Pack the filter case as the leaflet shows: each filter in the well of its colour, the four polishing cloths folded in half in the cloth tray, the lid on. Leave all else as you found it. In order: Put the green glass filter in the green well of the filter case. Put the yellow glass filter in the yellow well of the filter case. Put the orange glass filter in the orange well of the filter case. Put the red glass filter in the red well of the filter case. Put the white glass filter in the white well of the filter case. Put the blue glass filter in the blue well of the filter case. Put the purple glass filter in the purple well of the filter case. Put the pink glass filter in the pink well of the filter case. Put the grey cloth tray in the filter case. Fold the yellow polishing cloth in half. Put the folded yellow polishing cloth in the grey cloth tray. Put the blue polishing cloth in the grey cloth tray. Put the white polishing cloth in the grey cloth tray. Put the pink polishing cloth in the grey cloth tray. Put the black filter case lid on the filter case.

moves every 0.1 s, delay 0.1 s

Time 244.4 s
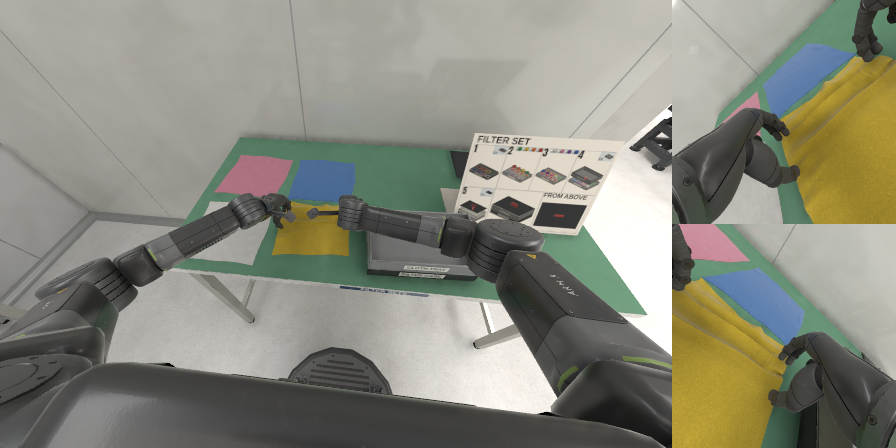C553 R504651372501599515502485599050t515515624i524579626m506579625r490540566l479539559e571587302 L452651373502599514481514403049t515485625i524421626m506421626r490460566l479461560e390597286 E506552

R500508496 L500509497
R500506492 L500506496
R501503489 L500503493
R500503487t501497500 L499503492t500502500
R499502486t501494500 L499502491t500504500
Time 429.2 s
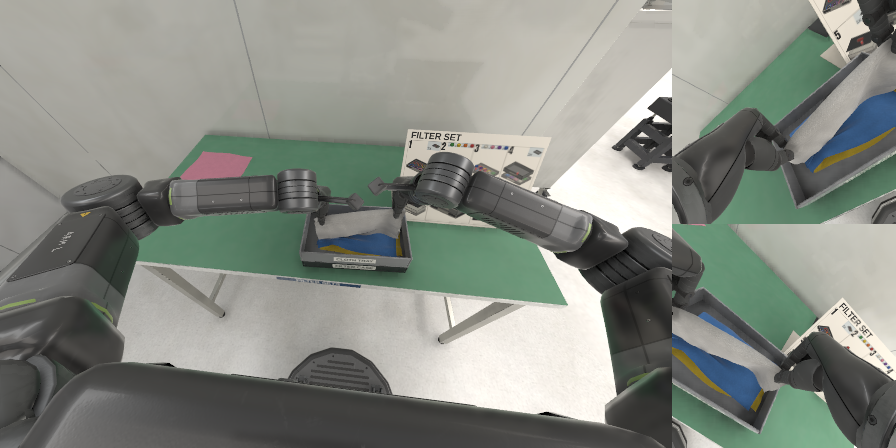C553 R536610345500600500498500600000t515542626i516556627m506545563r490543556l478542551e607575287 L487618346499600500485499401000t515460625i517446626m506455563r490457556l478458551e405572312 E506552

R500492494 L498478498500501500500
R500491494500499500500 L498478497500501500500
R500492494500499501500 L499479497
R501493495 L498482497500501500500
R500494496500499500500 L499486498500501500500
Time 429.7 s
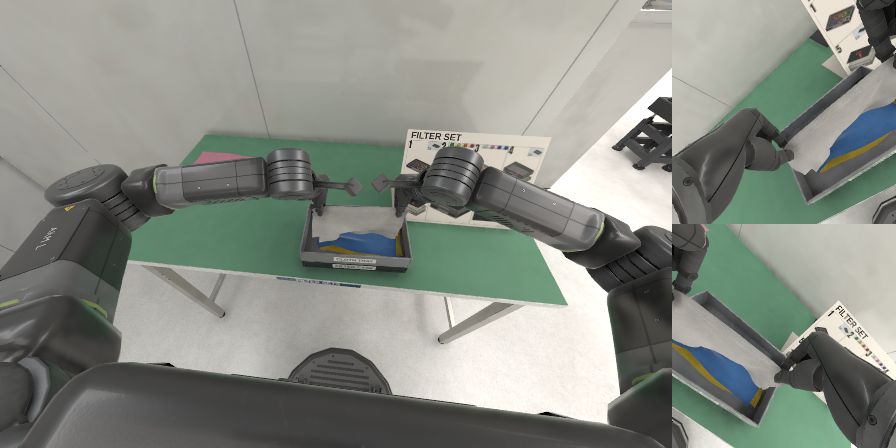C553 R536606342500600500496500600000t515542626i516556627m506545563r490543556l478542551e608574286 L487608346500600500483500401000t515460625i517446626m506455563r490457556l478458551e403567313 E506552

L499492499
hold
R500499499 L499499499
hold
hold
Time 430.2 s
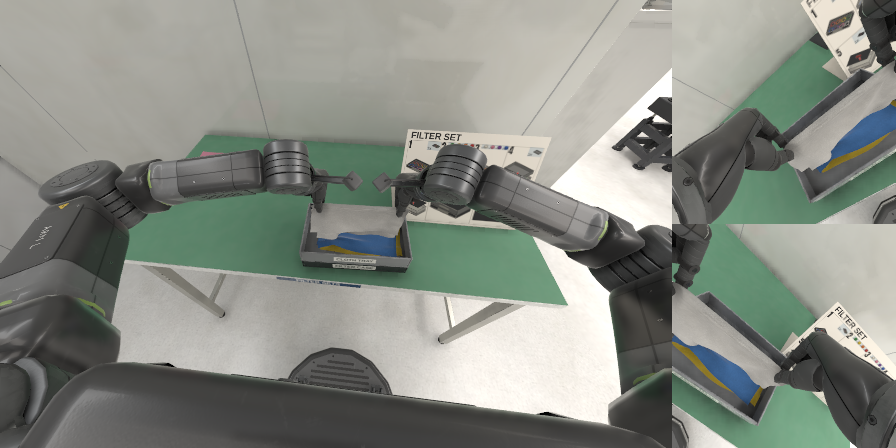C553 R536605342500600500495500600000t515542626i516556627m506545563r490543556l478542551e608573286 L486605346500600500482500402000t515460625i517446626m506455563r490457556l478458551e403565313 E506552

hold
hold
L500499499
hold
hold
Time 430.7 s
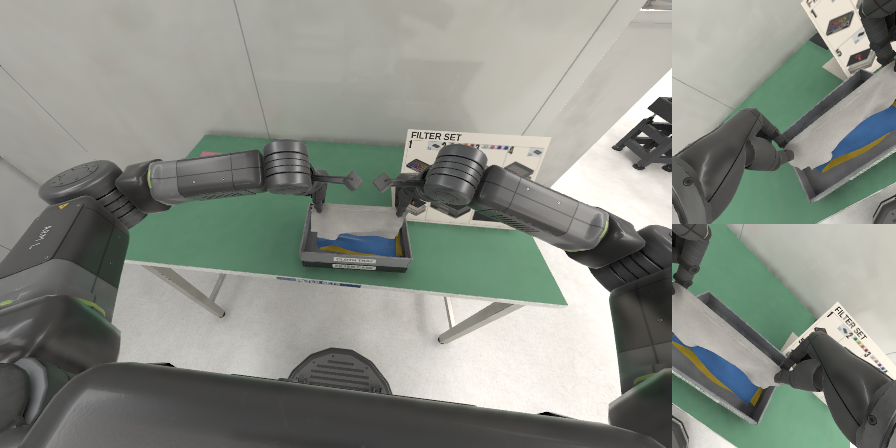C553 R536605342500600500495500600000t515542626i516556627m506545563r490543556l478542551e609573286 L487605345500600500482500402000t515460625i517446626m506455563r490457556l478458551e403565313 E506552

hold
hold
hold
hold
R500503496 L500502496
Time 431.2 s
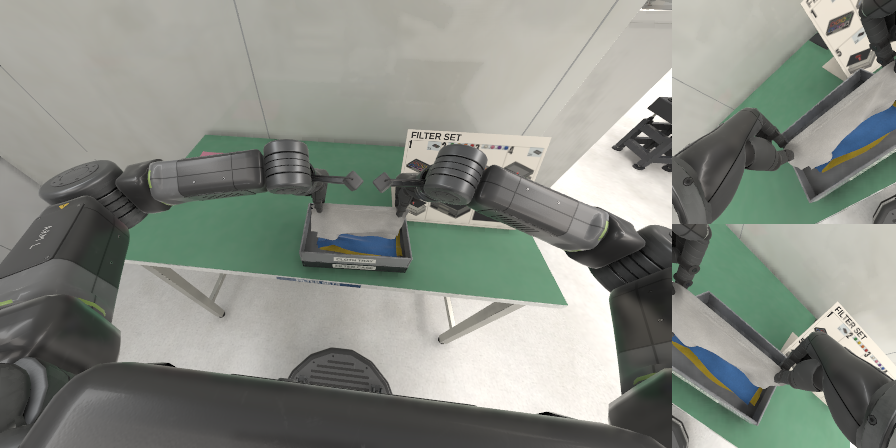C553 R536605342500600500495500600000t515542626i516556627m506545563r490543556l478542551e609573286 L487605345500600500482500402000t515460625i517446626m506455563r490457556l478458551e403565313 E506552

R500506493 L500505493e500499500
R501510490 L501508490
R501512490 L501508489
R501513490e506503493 L501510490
R501512493 L500511492
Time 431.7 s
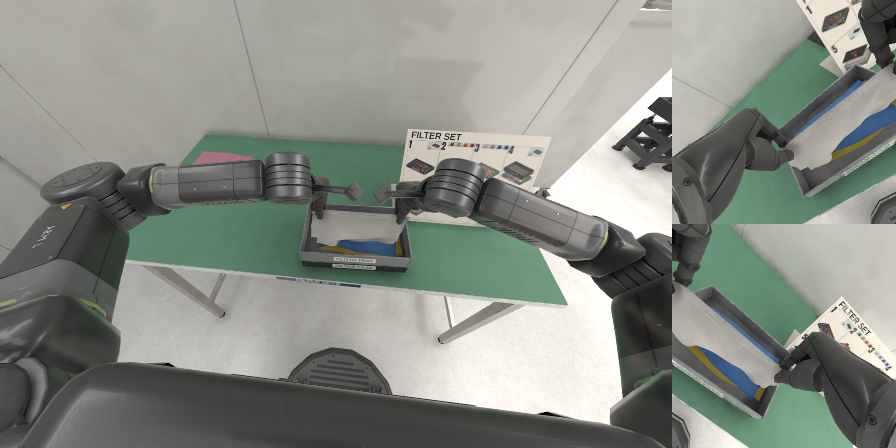C553 R536609339500600500495500600000t515542626i516556627m506545563r490543556l478542551e610575284 L487608342500600500482500402000t515460625i517446626m506455563r490457556l478458551e403566313 E506552

R500512495 L500511495
R500512497 L500511497
R500511500 L500511500
R500510502 L500510502
R500508504 L500508504
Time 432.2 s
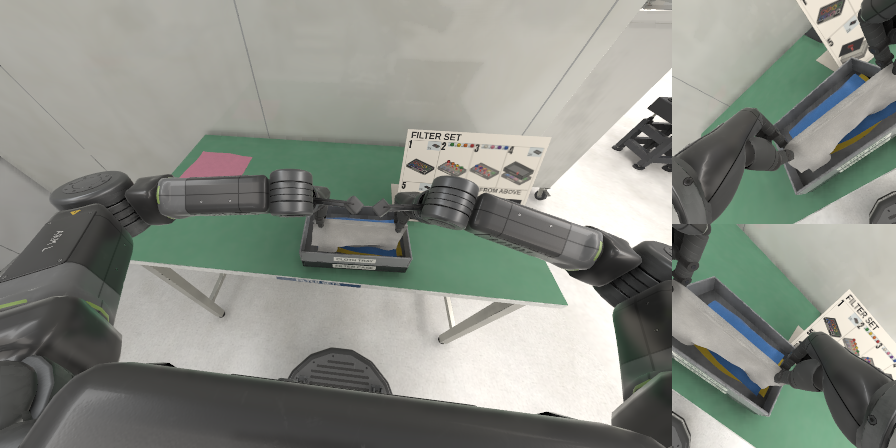C553 R537616338500600500495500600000t515542626i516556627m506545563r490543556l478542551e611577282 L487615341500600500482500402000t515460625i517446626m506455563r490457556l478458551e403569312 E506552

R500507505 L500507505
R500506505 L500507505
R500507504 L500507504
R500508503501500500500 L499507503
R500509502 L499508502
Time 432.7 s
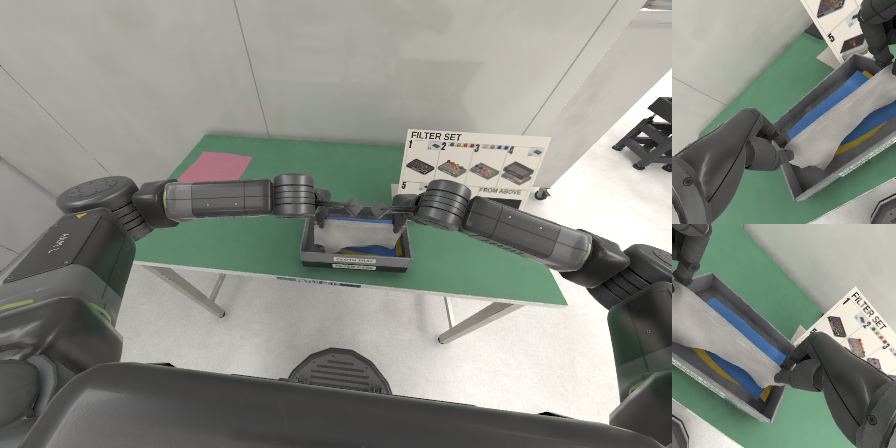C553 R537620340500600500495500600000t515542626i516556627m506545563r490543556l478542551e610579282 L487619343500600500482500402000t515460625i517446626m506455563r490457556l478458551e403572312 E506552

R500509502 L500509502
R501508504 L500509504
R501509507 L500509507
R501509509 L500509509
R500509509 L500509510
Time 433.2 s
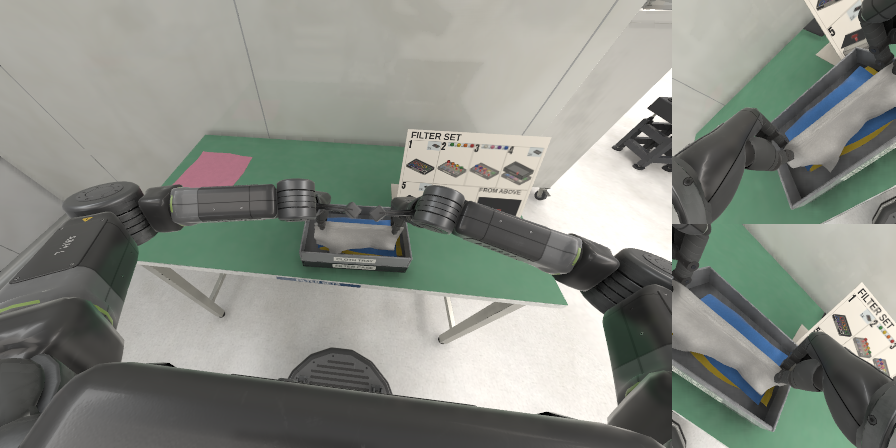C553 R537625343500600500495500600000t515542626i516556627m506545563r490543556l478542551e609581282 L487624346500600500482500402000t515460625i517446626m506455563r490457556l478458551e404574311 E506552

R500509509 L500509509
R500510510 L501509510
R501510511 L501510510
R501510512 L501510511
R501510512 L500511512e504500502
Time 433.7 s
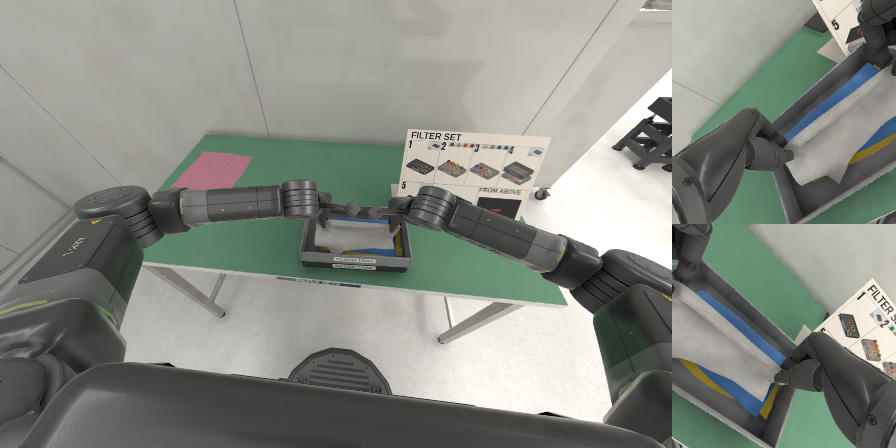C553 R537630348500600500495500600000t515542626i516556627m506545563r490543556l478542551e607584283 L488629352500600500482500402000t515460625i517446626m506455563r490457556l478458551e405576311 E506552

R501510512 L500510512e504500502
R501510511 L500510512
R500510511 L501510511
R500510510 L501510510
R501509509 L500509509
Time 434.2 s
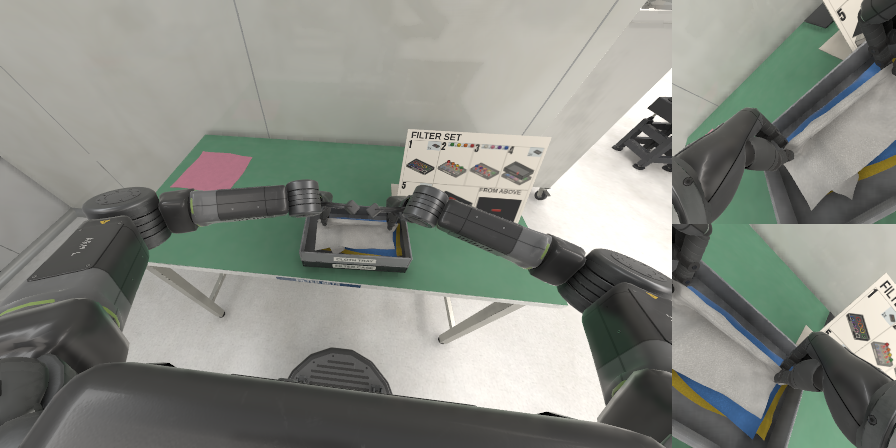C553 R538636355500600500495500600000t515542626i516556627m506545563r490543556l478542551e604586284 L488635358500600500482500402000t515460625i517446626m506455563r490457556l478458551e407577312 E506552

R501508508 L500508508
R500506507e497498504 L500506507
R500505506e496499504 L500505506
R501502504 L500503503
R500501500
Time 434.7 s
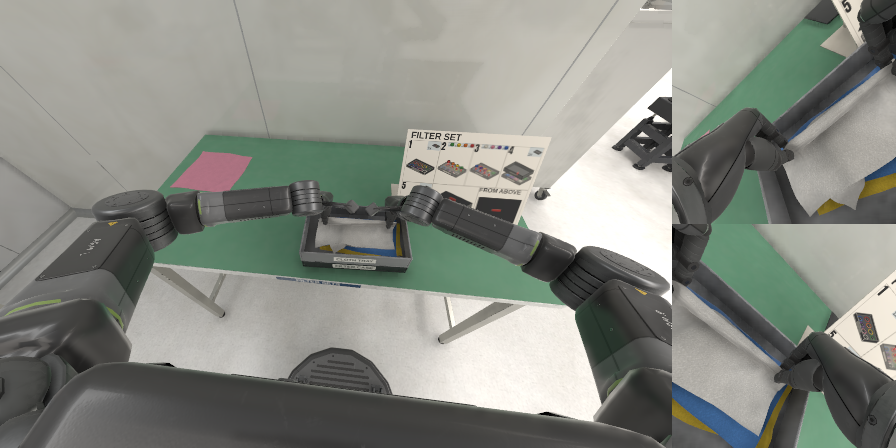C553 R538640359500600500495500600000t515542626i516556627m506545563r490543556l478542551e602586286 L489639362500600500482500402000t515460625i517446626m506455563r490457556l478458551e409579312 E506552

hold
hold
hold
hold
R500495498 L499494498
R500490495 L499490496
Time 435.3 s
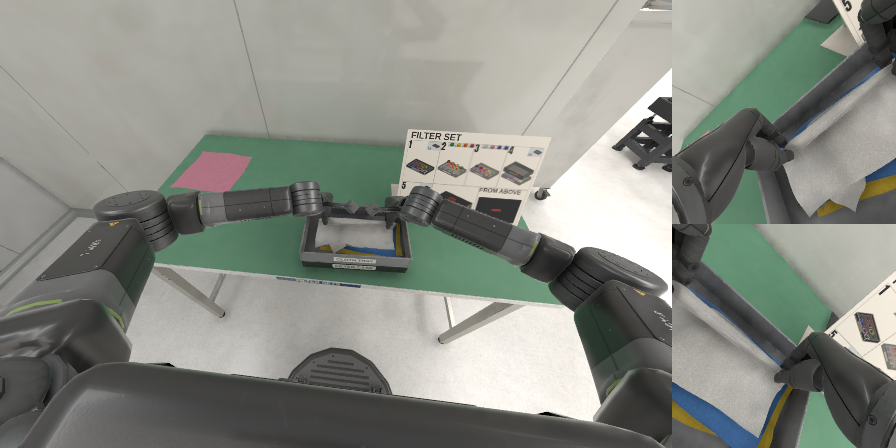C553 R538640359500600500495500600000t515542626i516556627m506545563r490543556l478542551e602587285 L489639362500600500482500402000t515460625i517446626m506455563r490457556l478458551e409579312 E506552

R499485493 L499484493
R499483491 L499483491
R499481491 L499481491
R500480491 L498481491
R500480490 L498480490
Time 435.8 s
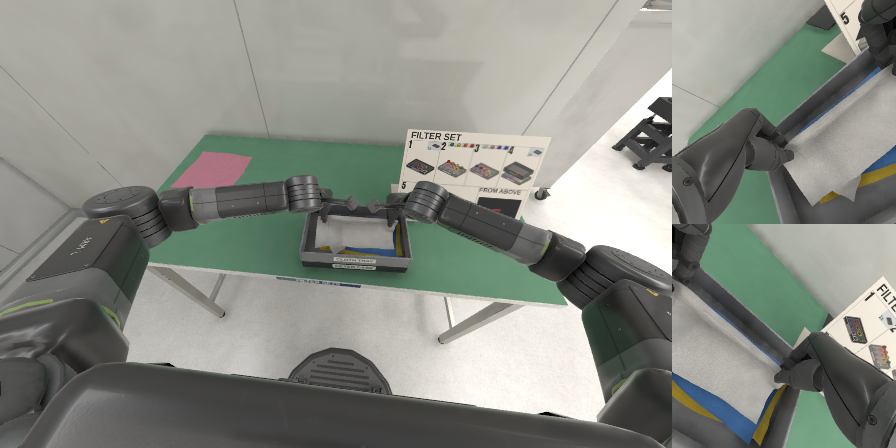C553 R538633355500600500495500600000t515542626i516556627m506545563r490543556l478542551e604585285 L488632359500600500482500402000t515460625i517446626m506455563r490457556l478458551e407577312 E506552

R500481489 L499480489
R499481488 L499480488e497489502
R499480488 L499480488
R499480487 L499480487
R499480487e505489500 L499481487
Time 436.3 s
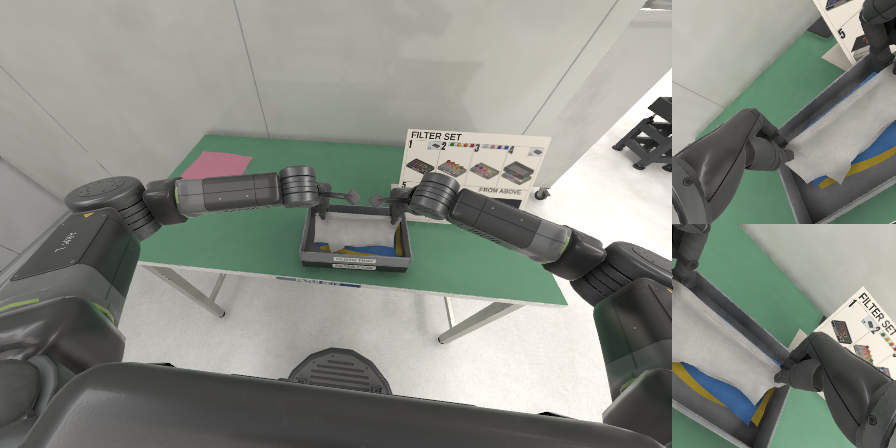C553 R537624351500600501495499600000t515542626i516556627m506545563r490543556l478542551e607581284 L488623354500600501482501402000t515460625i517446626m506455563r490457556l478458551e405572312 E506552

R499481487 L499480487
R499480487 L499481487
R499483486 L499483486
R499484485 L499484485
R499487484 L499486484
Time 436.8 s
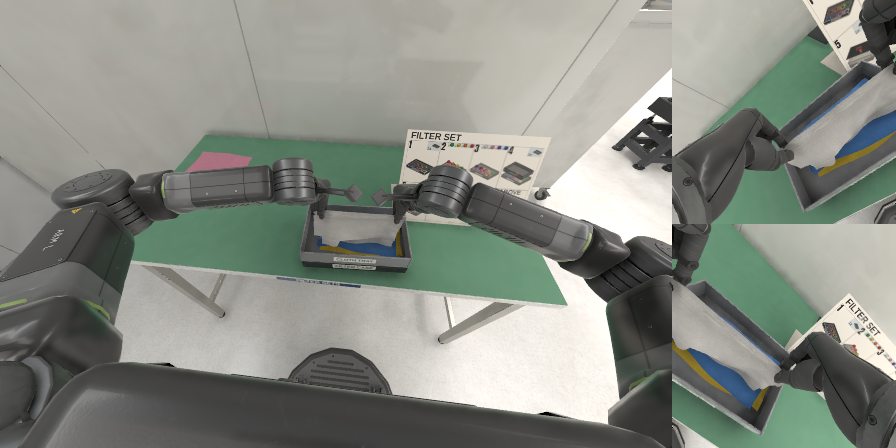C553 R537615344500600501495499600000t515542626i516556627m506545563r490543556l478542551e609577284 L487614347500600500482500402000t515460625i517446626m506455563r490457556l478458551e404569312 E506552

R499489483 L499489484
R499492483 L498493483
R499494483 L498495483
R499498485 L499498484
R499501487 L499501487
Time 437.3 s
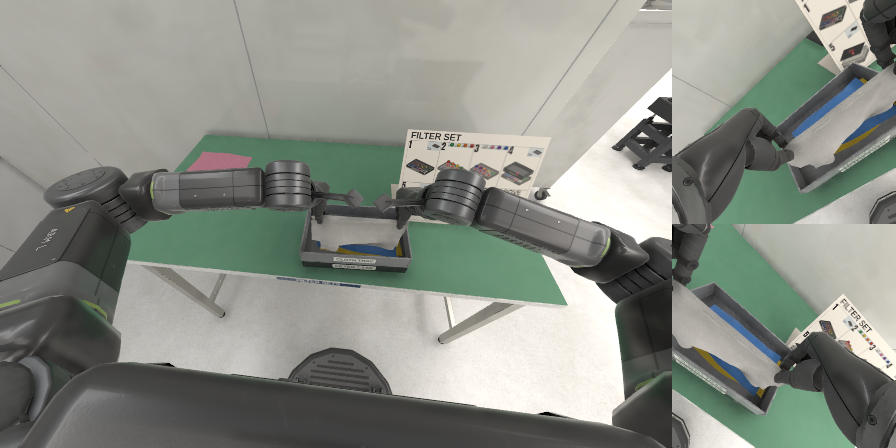C553 R537611336500600501495499600000t515542626i516556627m506545563r490543556l478542551e611576283 L487610339500600500482501402000t515460625i517446626m506455563r490457556l478458551e403568312 E506552

R499505491 L499504491
R499507494 L499507494e500502499
R499508496 L500508496e500501500
R500507497 L500507497
R500504498 L500504498
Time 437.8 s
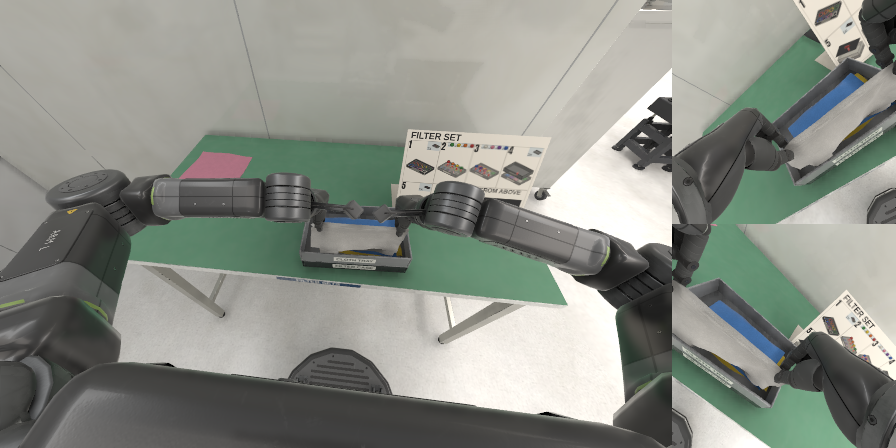C553 R536614333500600500495500600000t515542626i516556627m506545563r490543556l478542551e611577281 L487612336500600500482500402000t515460625i517446626m506455563r490457556l478458551e403569312 E506552

hold
hold
hold
hold
hold
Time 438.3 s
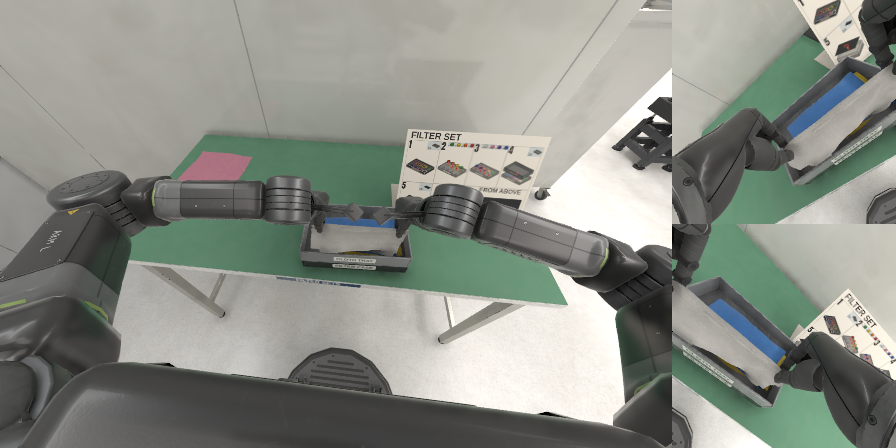C553 R536615333500600500495500600000t515542626i516556627m506545563r490543556l478542551e611578281 L487613336500600500482500402000t515460625i517446626m506455563r490457556l478458551e403569312 E506552

hold
hold
R500500499
R500502500 L499500500
R500505501 L499501501
R500508502 L499502503
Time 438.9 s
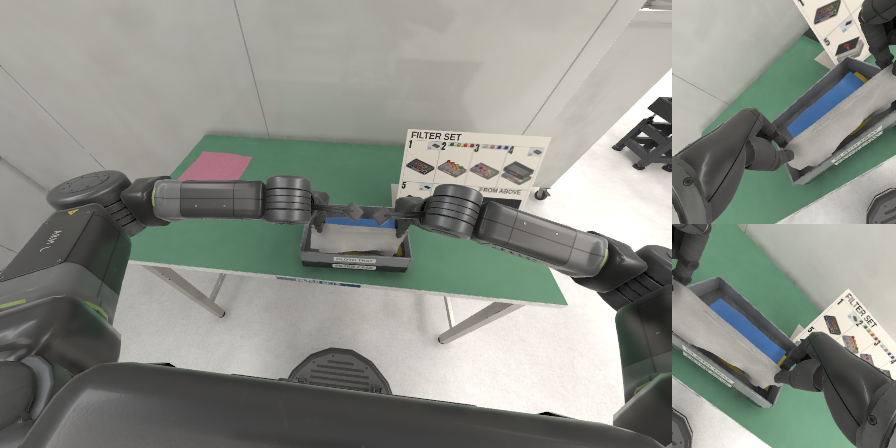C553 R536615333500600500495500600000t515542626i516556627m506545563r490543556l478542551e611578281 L487613336500600500482500402000t515460625i517446626m506455563r490457556l478458551e403569312 E506552

R500509503 L500503504499499501500
R501508505499500500500e499500501 L500503505
R501506507e499498502 L500502507500500500500
R500504509 L500501509
R500502510 L500500510
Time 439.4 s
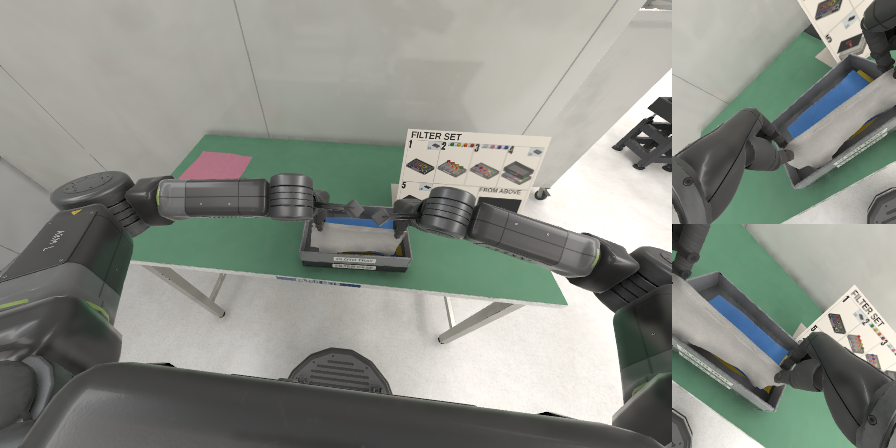C553 R536619336500600499495501600000t515542626i516556627m506545563r490543556l478542551e611579281 L487615339499600499483499401000t515460625i517446626m506455563r490457556l478458551e403570312 E506552

R500501510 L500500510
R501500510 L500500510
R501500510 L500500510
R501500510 L500500510
R501500510 L500500509
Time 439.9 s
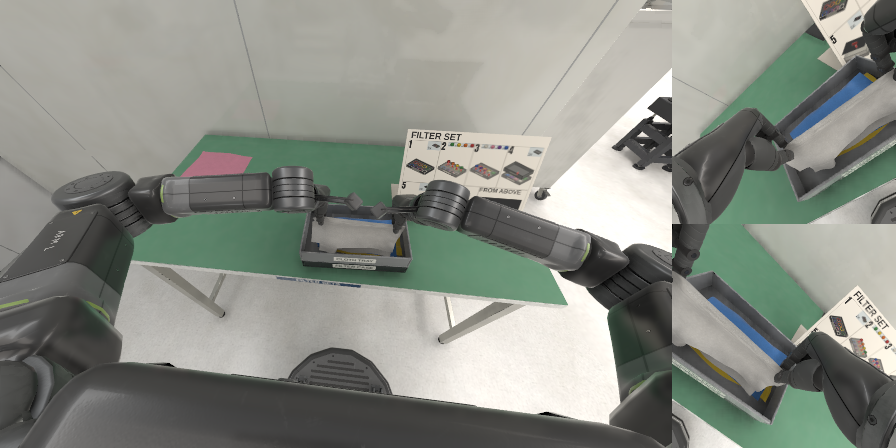C553 R537621341500600499495501600000t515542626i516556627m506545563r490543556l478542551e610579282 L487616344500600500482499402000t515460625i517446626m506455563r490457556l478458551e403570312 E506552

R500500508 L500500507
R500500504 L500500504
hold
R500499499
hold
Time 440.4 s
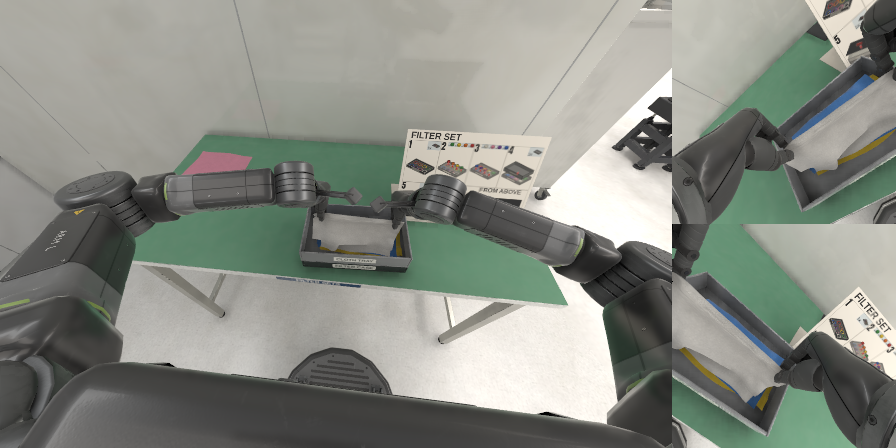C553 R537621344500600499495501600000t515542626i516556627m506545563r490543556l478542551e609579283 L487616348500600500482500402000t515460625i517446626m506455563r490457556l478458551e404570312 E506552

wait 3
R500501497 L500501498
R500502494501500500500 L500503496
R500504491 L500505495
R500504491 L499505495
R500506494 L499506497
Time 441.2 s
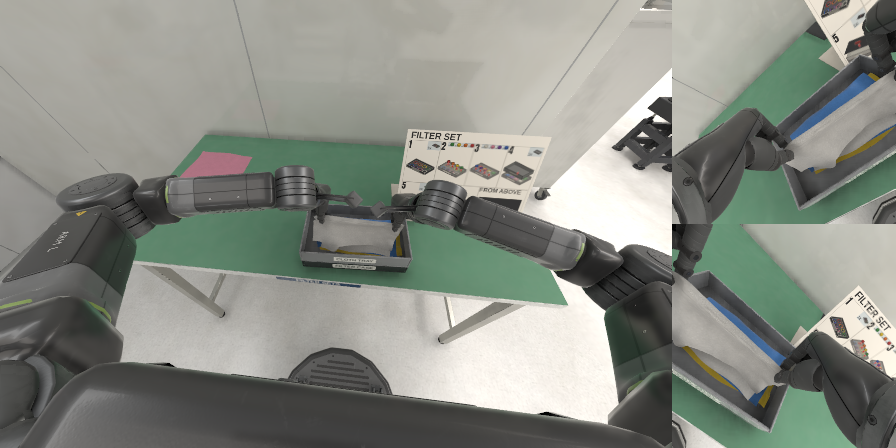C553 R537622342500600500495500600000t515542626i516556627m506545563r490543556l478542551e609580282 L487618347500600500483500402000t515460625i517446626m506455563r490457556l478458551e404571312 E506552

R500506499 L499507500
R500507504 L500508505
R500507507 L500509508
R501508509 L501509510
R501508510 L500508510
